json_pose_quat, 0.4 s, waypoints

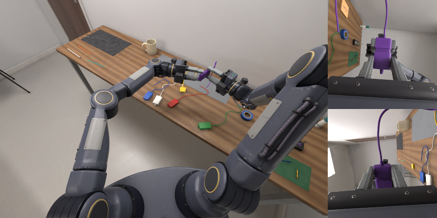R 541 -315 242, 84 54 1, 1 1 -100, 38. L 530 -267 242, -40 -92 0, 0 0 100, 38. Camera 45 -13 710, 56 -9 -82, -16 -99 0
{"right": {"position": [0.541, -0.315, 0.242], "rotation": [0.625, -0.617, 0.336, -0.339], "gripper": 0.038}, "left": {"position": [0.530, -0.267, 0.242], "rotation": [0.692, 0.693, -0.145, -0.144], "gripper": 0.038}}

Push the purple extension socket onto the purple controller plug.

{"right": {"position": [0.536, -0.308, 0.242], "rotation": [0.630, -0.622, 0.329, -0.330], "gripper": 0.027}, "left": {"position": [0.533, -0.271, 0.242], "rotation": [0.693, 0.694, -0.138, -0.139], "gripper": 0.027}}
